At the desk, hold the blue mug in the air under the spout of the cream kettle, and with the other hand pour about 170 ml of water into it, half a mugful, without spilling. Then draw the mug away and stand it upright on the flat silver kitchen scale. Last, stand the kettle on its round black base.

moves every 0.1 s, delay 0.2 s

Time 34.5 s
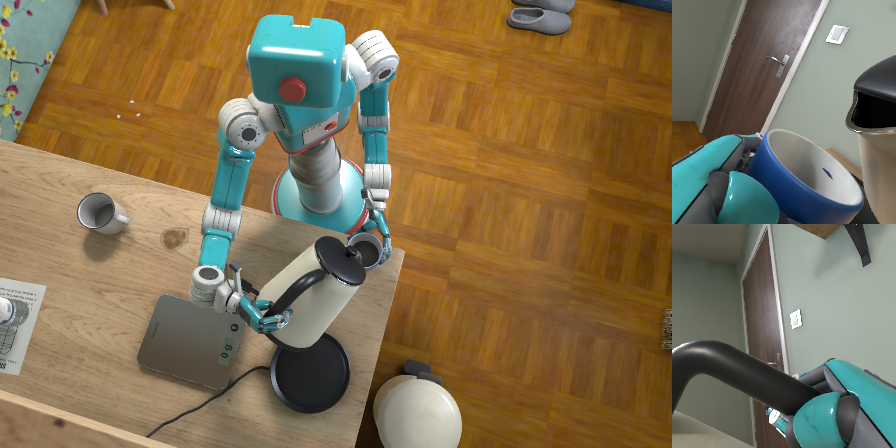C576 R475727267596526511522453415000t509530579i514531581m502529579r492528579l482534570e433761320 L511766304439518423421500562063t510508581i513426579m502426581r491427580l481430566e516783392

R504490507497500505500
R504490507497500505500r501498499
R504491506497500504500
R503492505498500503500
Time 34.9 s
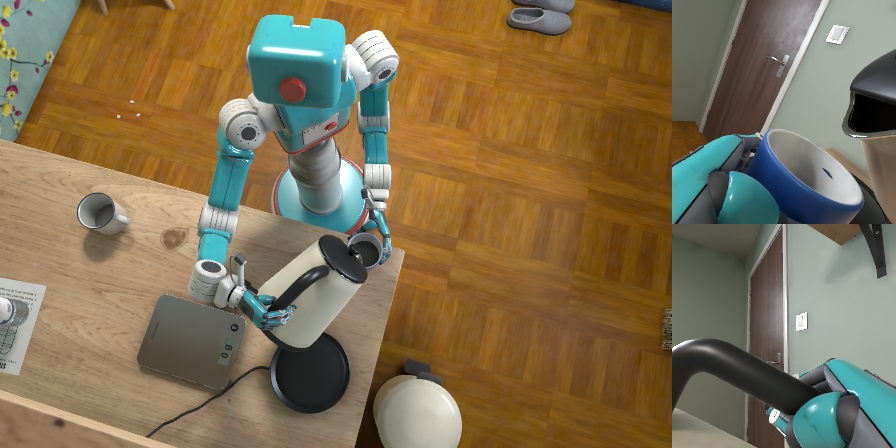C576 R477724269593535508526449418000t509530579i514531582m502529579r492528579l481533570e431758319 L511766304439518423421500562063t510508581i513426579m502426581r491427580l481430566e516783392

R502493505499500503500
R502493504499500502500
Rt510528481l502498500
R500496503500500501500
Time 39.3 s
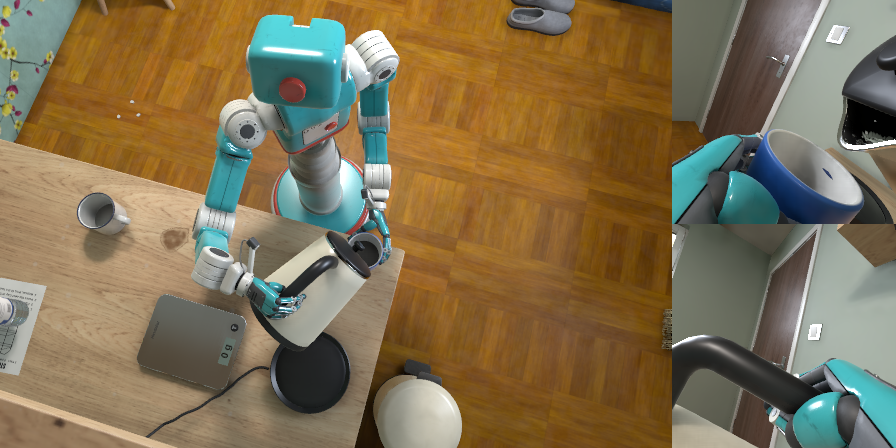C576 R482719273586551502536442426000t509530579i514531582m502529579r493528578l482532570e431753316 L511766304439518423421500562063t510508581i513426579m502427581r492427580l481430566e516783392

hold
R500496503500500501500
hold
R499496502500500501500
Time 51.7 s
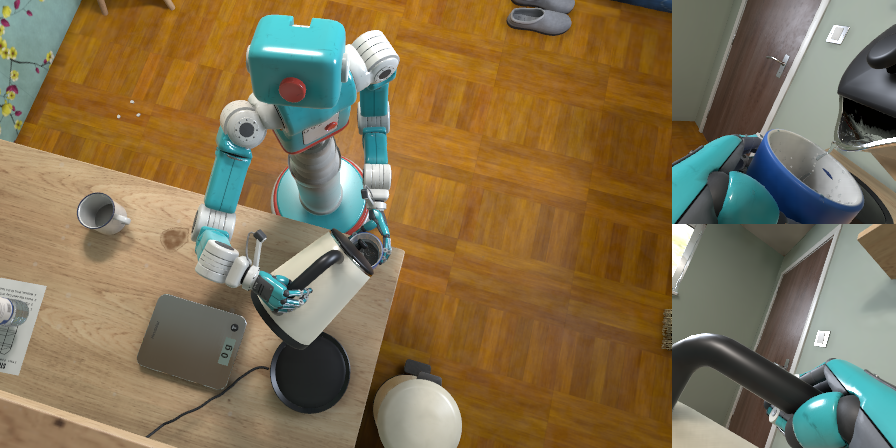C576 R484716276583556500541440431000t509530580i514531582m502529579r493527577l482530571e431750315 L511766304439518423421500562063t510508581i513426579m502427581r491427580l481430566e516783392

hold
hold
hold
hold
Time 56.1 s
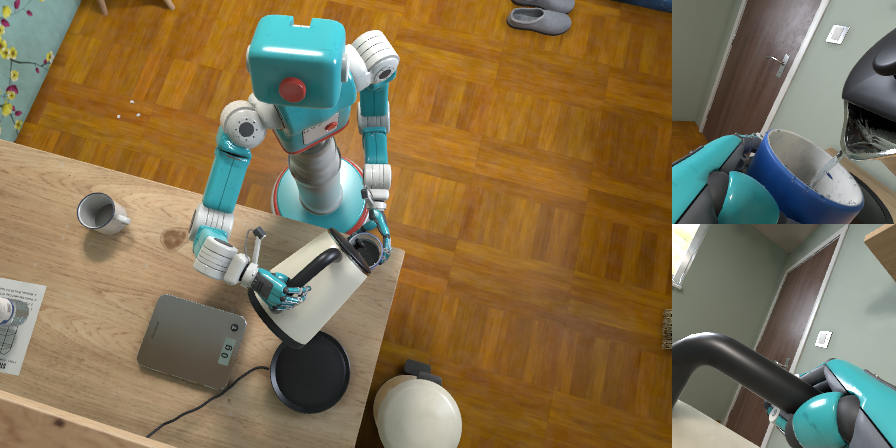C576 R484716276580560499543440432000t509530579i514531582m502529579r493527577l482530571e430749314 L511766304439518423421500562063t510508581i513426579m502427581r491427580l481430566e516783392

hold
hold
hold
hold
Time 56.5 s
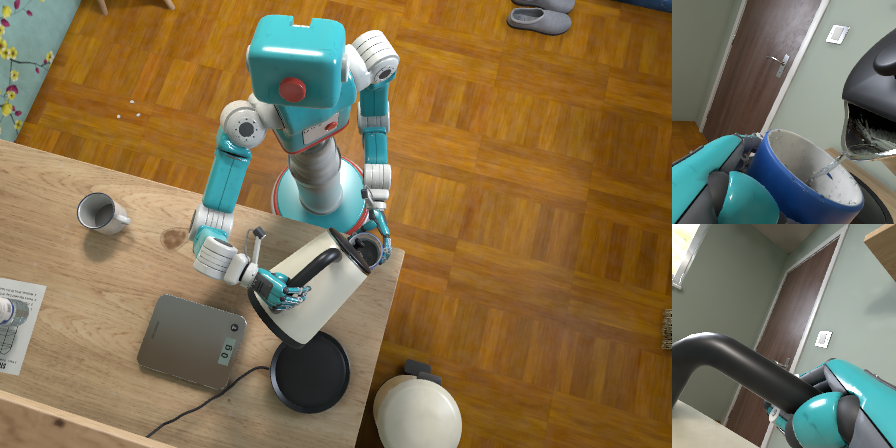C576 R484716276580560499543440432000t509530579i514531582m502529579r493527577l482530571e430749314 L511766304439518423421500562063t510508581i513426579m502427581r491427580l481430566e516783392

hold
hold
hold
hold
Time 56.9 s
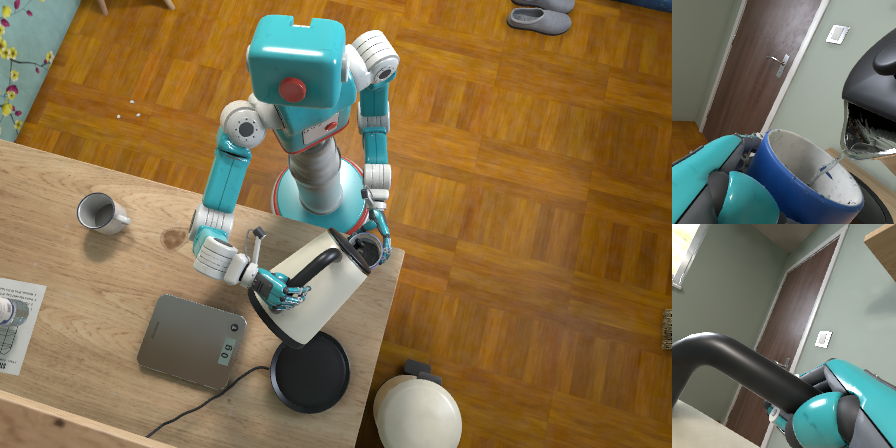C576 R484716276580560499543440432000t509530579i514531582m502529579r493527577l482530571e430749314 L511766304439518423421500562063t510508581i513426579m502427581r491427580l481430566e516783392

hold
hold
hold
hold
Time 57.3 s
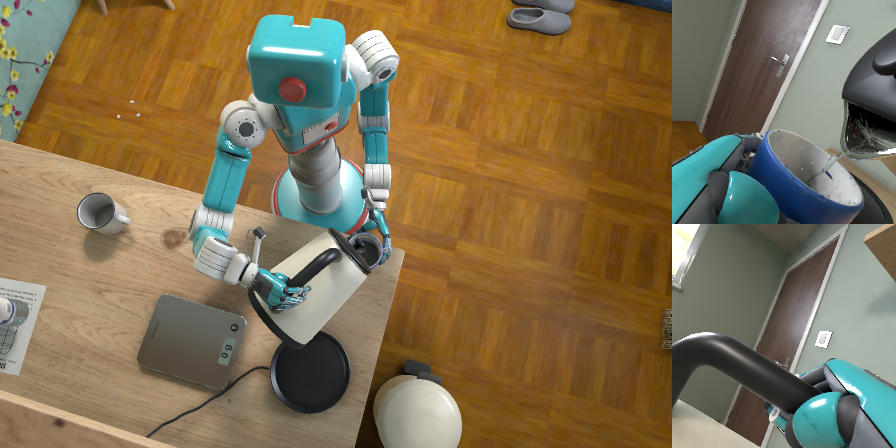C576 R484716276580560499543440432000t509530579i514531582m502529579r493527577l482530571e430749314 L511766304439518423421500562063t510508581i513426579m502427581r491427580l481430566e516783392

hold
hold
hold
hold
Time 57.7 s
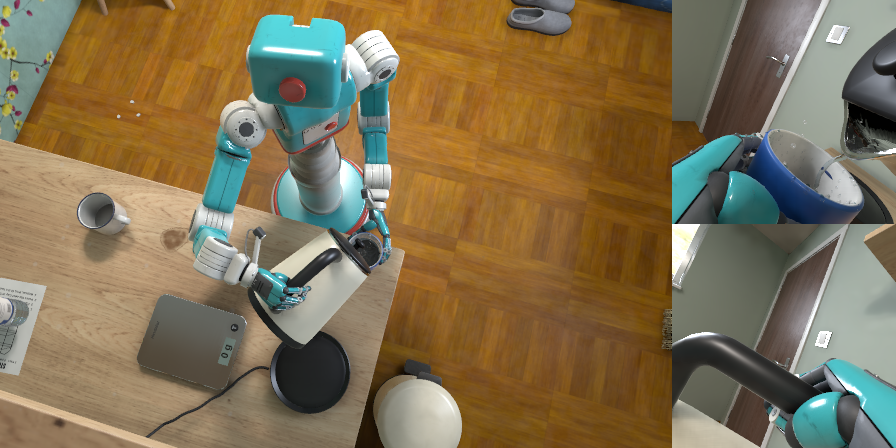C576 R484716276580560499543440432000t509530579i514531582m502529579r493527577l482530571e430749314 L511766304439518423421500562063t510508581i513426579m502427581r491427580l481430566e516783392

hold
hold
Li501516504m500515501
hold
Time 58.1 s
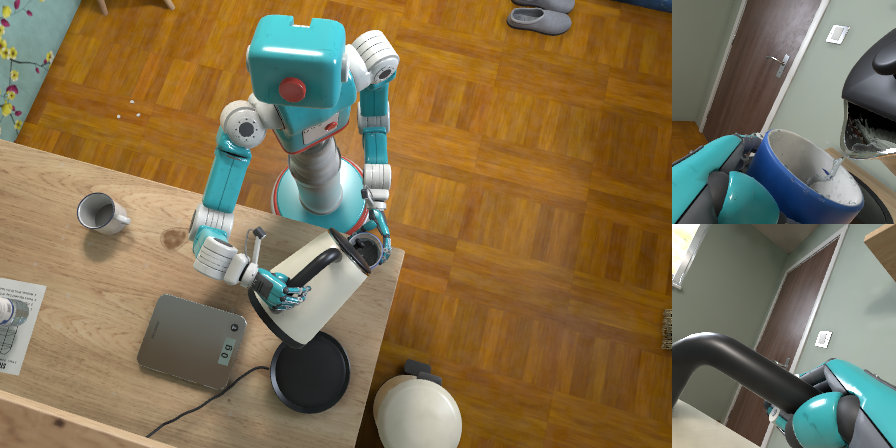C576 R484716276580560499543440432000t509530579i514531582m502529579r493527577l482530571e430749314 L511766304439518423421500562063t510508581i513426579m502427581r491427580l481430566e516783392

hold
hold
hold
hold
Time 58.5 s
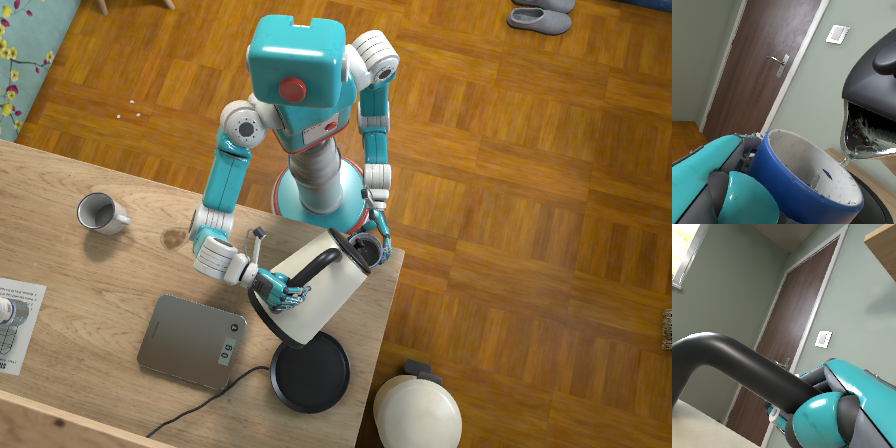C576 R484716276580560499543440432000t509530579i514531582m502529579r493527577l482530571e430749314 L511766304439518423421500562063t510508581i513426579m502427581r491427580l481430566e516783392

hold
hold
hold
hold
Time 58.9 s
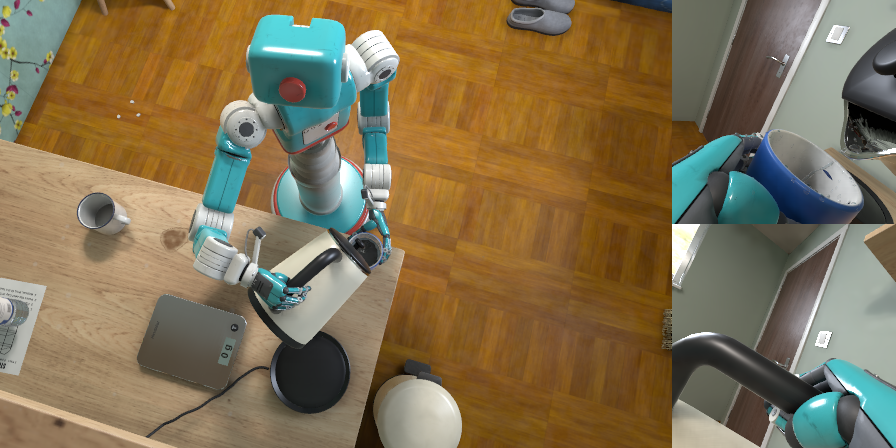C576 R484716276580560499543440432000t509530579i514531582m502529579r493527577l482530571e430749314 L511766304439518423421500562063t510508581i513426579m502427581r491427580l481430566e516783392

hold
hold
hold
hold
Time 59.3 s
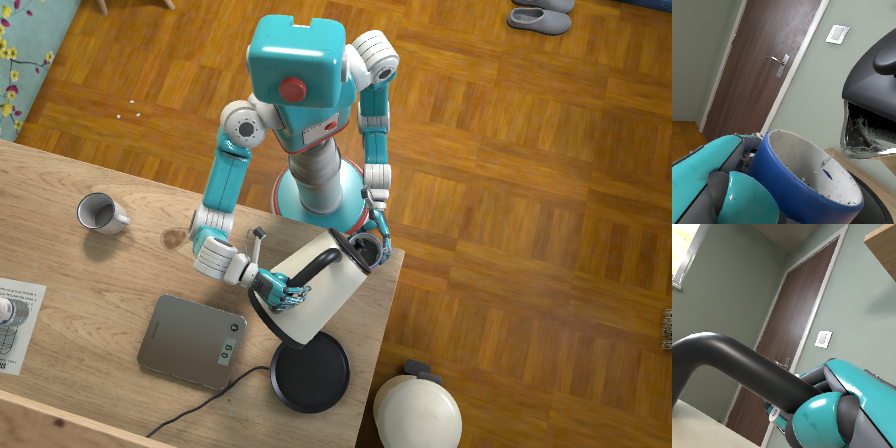C576 R484716276580560499543440432000t509530579i514531582m502529579r493527577l482530571e430749314 L511766304439518423421500562063t510508581i513426579m502427581r491427580l481430566e516783392

Lm502515502
hold
hold
hold
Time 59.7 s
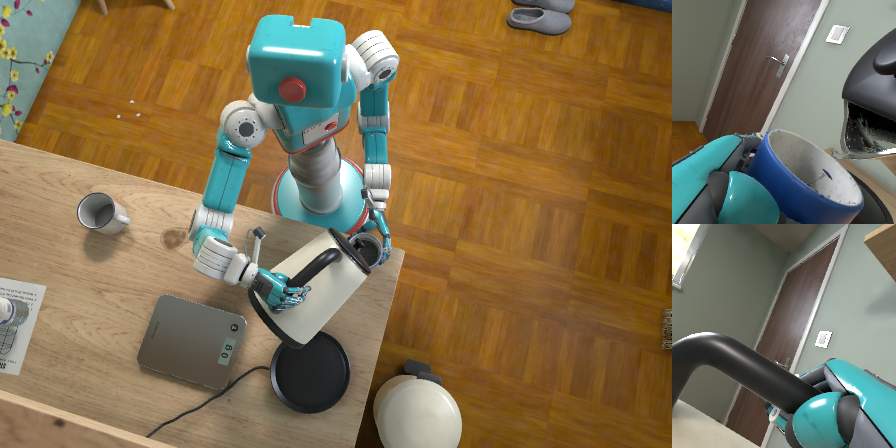C576 R484716276580560499543440432000t509530579i514531582m502529579r493527577l482530571e430749314 L511766304439518423421500562063t510508581i513426579m502426581r491427580l481430566e516783392

hold
hold
hold
hold
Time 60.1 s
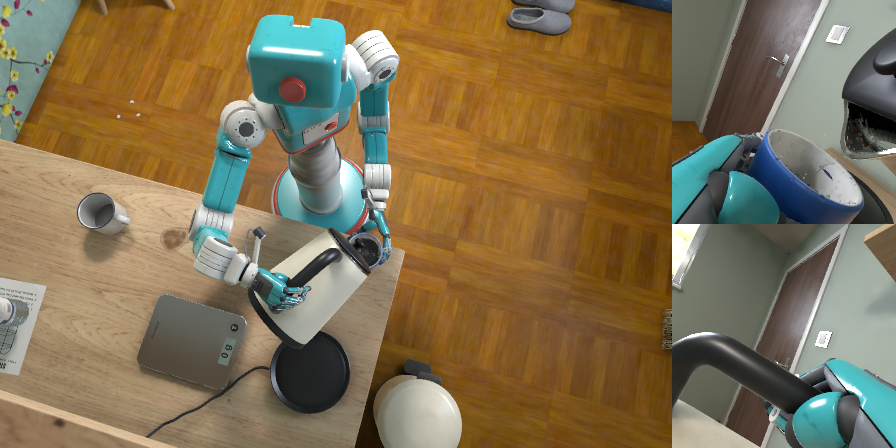C576 R484716276580560499543440432000t509530579i514531582m502529579r493527577l482530571e430749314 L511766304439518423421500562063t510508581i513426579m502426581r491427580l481430566e516783392

hold
hold
hold
hold
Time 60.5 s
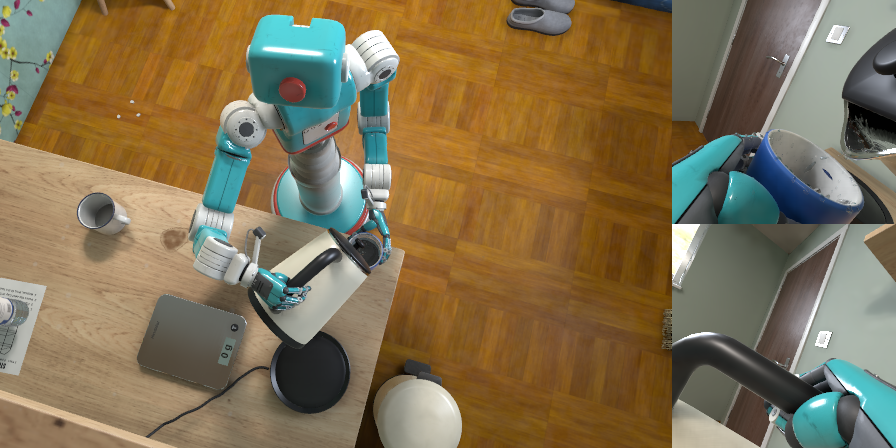C576 R484716276580560499543440432000t509530579i514531582m502529579r493527577l482530571e430749314 L511766304439518423421500562063t510508581i513426579m502426581r491427580l481430566e516783392

hold
hold
hold
hold
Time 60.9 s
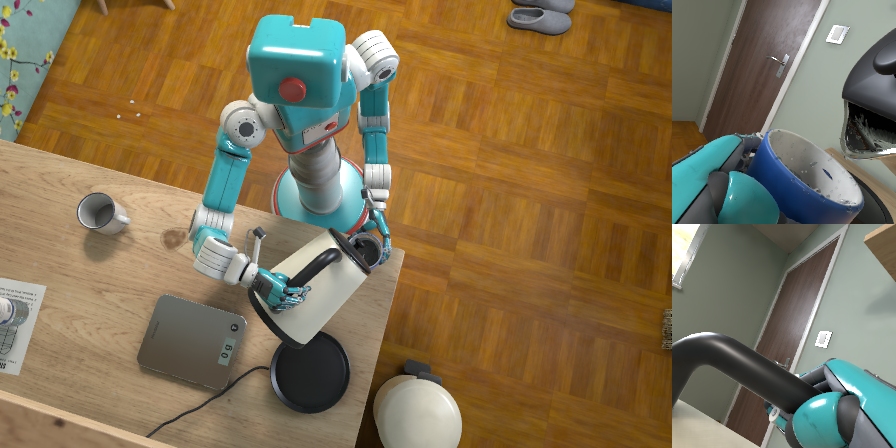C576 R484716276580560499543440432000t509530579i514531582m502529579r493527577l482530571e430749314 L511766304439518423421500562063t510508581i513426579m502426581r491427580l481430566e516783392

hold
hold
hold
hold
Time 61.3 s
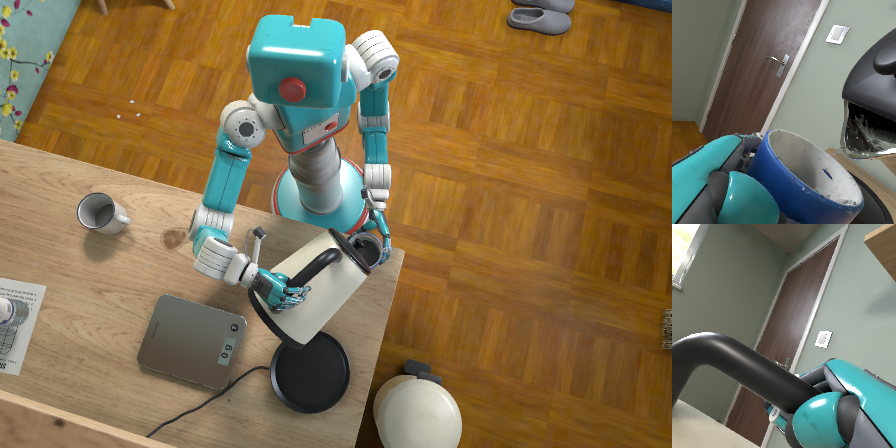C576 R484716276580560499543440432000t509530579i514531582m502529579r493527577l482530571e430749314 L511766304439518423421500562063t510508581i513426579m502426581r491427580l481430566e516783392

hold
hold
hold
hold
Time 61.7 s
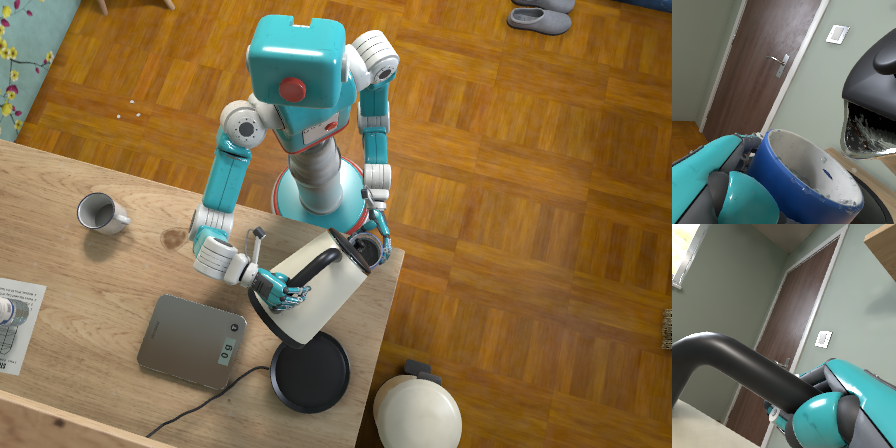C576 R484716276580560499543440432000t509530579i514531582m502529579r493527577l482530571e430749314 L511766304439518423421500562063t510508581i513426579m502426581r491427580l481430566e516783392

hold
hold
hold
hold
